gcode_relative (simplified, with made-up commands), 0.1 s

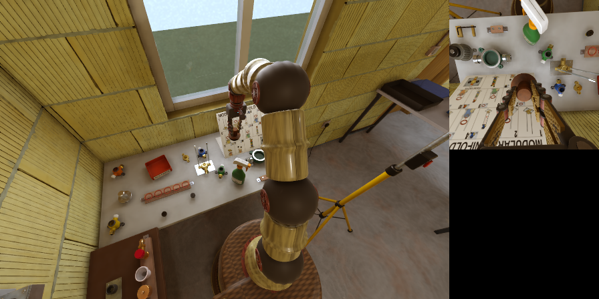R 640 -143 268, 0 0 -100, 3 100 0, 32. Base. Camera 48 161 945, 57 -23 -79, -38 -93 0

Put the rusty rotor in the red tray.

G91 G1 X10.6 Y19.3 Z9.3 A0.1 B0.0 C1.2 S0.0
